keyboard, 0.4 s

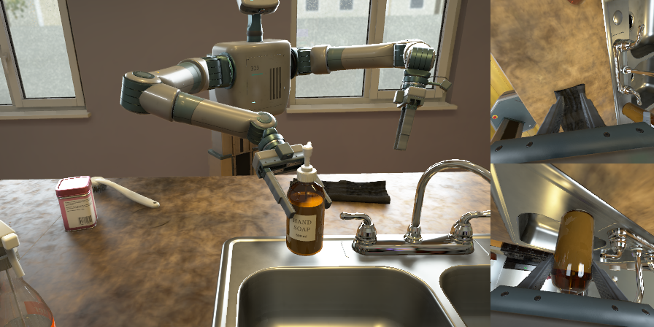R 129 408 763, 37 47 -80, 91 0 42, 85. L 450 386 1088, -23 93 -30, -17 -34 -92, 40. Camera 1541, -1 37 93, 100 3 0

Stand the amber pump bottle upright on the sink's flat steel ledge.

R> f8 w1 x6
